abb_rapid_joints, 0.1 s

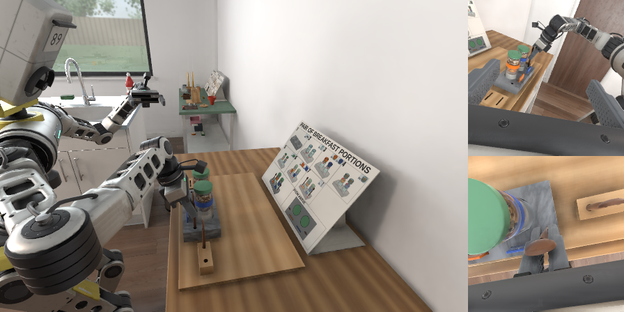R joints 97 75 -94 130 -108 85 75, 397 -303 110, 34 -11 -93, -32 -95 0, 7. L joints 41 41 -3 98 -49 88 -40, 409 183 312, -8 -99 -7, -99 7 8, 110. Torso joints 397. Base. Camera 226 -802 544, 47 77 -44, 86 -51 2
T_ROB_R: MoveAbsJ [96.6,75.1,-94.0,130.4,-107.6,84.8,74.7], vmax, fine, tool0;
T_ROB_R: g_MoveTo 7.4;
T_ROB_L: MoveAbsJ [40.9,40.6,-2.8,98.4,-49.4,88.5,-40.2], vmax, fine, tool0;
T_ROB_L: g_MoveTo 110.0;
Set_torso [396.9];
Set_base [0.0,0.0,0.0];

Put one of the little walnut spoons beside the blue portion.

T_ROB_R: MoveAbsJ [94.7,75.1,-95.0,130.5,-109.9,83.1,75.4], vmax, fine, tool0;
T_ROB_R: g_MoveTo 0.0;
